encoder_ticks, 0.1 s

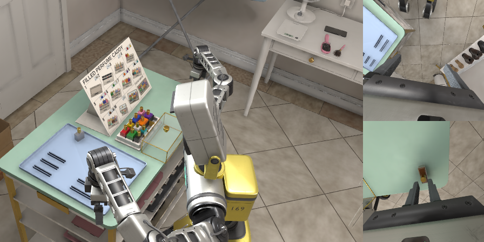R joints 87 118 -97 45 -81 84 -47, -6 -774 859, 1 0 -100, -44 -90 0, 23. L joints 134 36 -103 100 -53 98 -118, 380 136 1107, 0 0 -100, 0 100 0, 110. Torso joints 338. Base. Camera 297 901 2207, -11 -72 -69, -99 4 12
3033,3389,940,2563,1126,3000,1508,23,3577,2454,872,3182,1448,3159,710,110,338,0,0,2048

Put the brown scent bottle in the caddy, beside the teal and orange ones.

3030,3388,938,2567,1123,2999,1509,23,3577,2453,872,3182,1447,3159,710,110,338,0,0,2048
